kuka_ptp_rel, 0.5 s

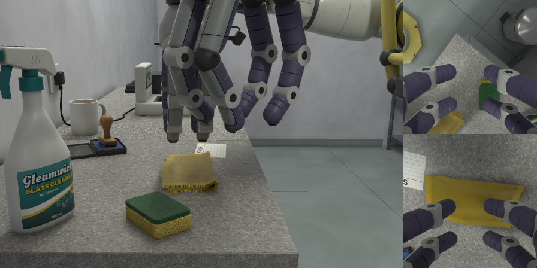R joints 100 -6 -89 66 97 -95 -26, 698 165 100, 3 -3 -100, -16 99 -3, 42, tips 30 -34 235, 29 34 234, -29 34 234, -29 -34 234. L joints -46 124 59 107 -66 90 82, 620 450 192, 0 0 -100, 80 60 0, 42, tips 29 34 235, 29 -34 235, -29 -34 234, -29 34 234. Torso joints 567. Camera 677 996 291, -1 -97 -24, -100 1 0

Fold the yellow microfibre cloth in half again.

R: PTP_REL {A1 -0.24, A2 -0.39, A3 0.10, A4 -2.50, A5 1.56, A6 0.49, A7 3.88}
R: GRIP(42.3)
L: PTP_REL {A1 -0.12, A2 0.01, A3 -0.05, A4 0.03, A5 -0.09, A6 -0.13, A7 0.03}
L: GRIP(42.8)
SET_torso({t1 1.7})
